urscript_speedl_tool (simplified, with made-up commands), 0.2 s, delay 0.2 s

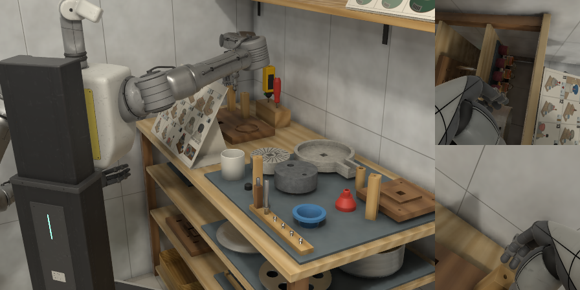R 38 582 2110, -1 100 0, -42 0 91, 44, tips 13 20 135, 26 80 136, 6 80 136, -11 44 67. L -403 771 1732, 86 -49 -10, -39 -53 -75, 104, tips 9 10 133, 25 -112 135, 6 -113 135, -11 -113 131. Base. Camera 1520, -1 37 93, 100 3 0

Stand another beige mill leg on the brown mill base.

right: speedl(in_tool([0.024, -0.199, -0.065, -0.07, 0.03, 0.13]), a=5)
right: rq_move(143)
right: set_thumb([0.000, 0.000, 0.000])
right: set_index([0.000, 0.005, 0.002])
right: set_middle([0.000, 0.005, -0.002])
right: set_ring([0.000, 0.000, 0.000])
left: speedl(in_tool([0.000, 0.000, 0.000, 0.00, 0.00, 0.00]), a=5)
left: rq_move(0)
left: set_thumb([0.000, 0.000, 0.000])
left: set_index([0.000, 0.000, 0.000])
left: set_middle([0.000, 0.000, 0.000])
left: set_ring([0.000, 0.000, 0.000])
set_base([0.000, 0.000, 0.00])
